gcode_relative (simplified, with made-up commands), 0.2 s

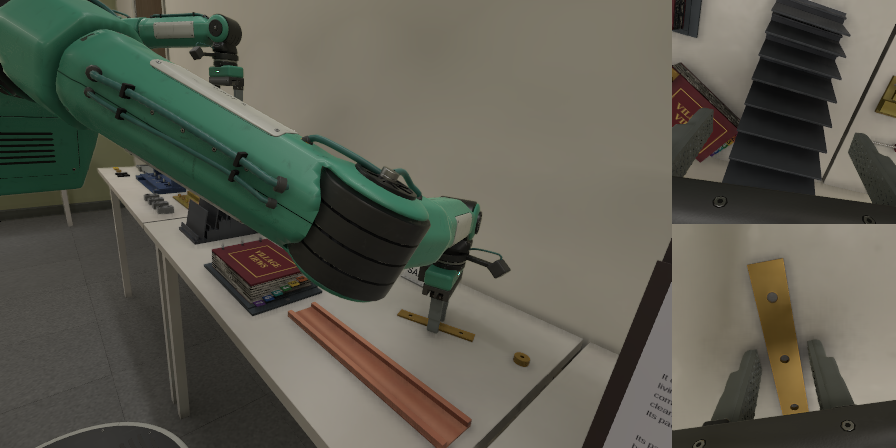R 589 -505 13, 0 0 -100, -97 -24 0, 38. L 543 197 363, 0 0 -100, 0 100 0, 110. Base. Camera 7 -773 395, 69 66 -31, 70 -71 6

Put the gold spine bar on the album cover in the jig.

T1 G91 G1 X0.0 Y0.0 Z0.0 A-0.2 B0.0 C0.0 S0.2
